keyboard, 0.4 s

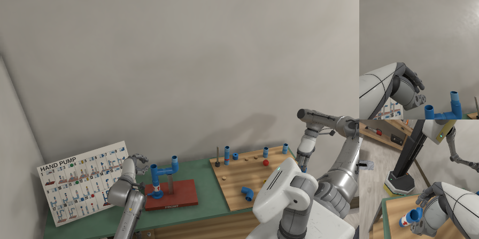R 557 1178 1202, -1 100 0, -60 0 -80, 48, tips 13 19 134, 25 82 136, 7 83 135, -11 43 71. L -208 1001 1062, 46 59 66, 28 61 -74, 12, tips 16 -37 134, 26 -64 135, 6 -65 135, -11 -44 71. Base. Camera 1300, -3 58 81, 100 6 0

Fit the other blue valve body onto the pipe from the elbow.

R> f2 x1
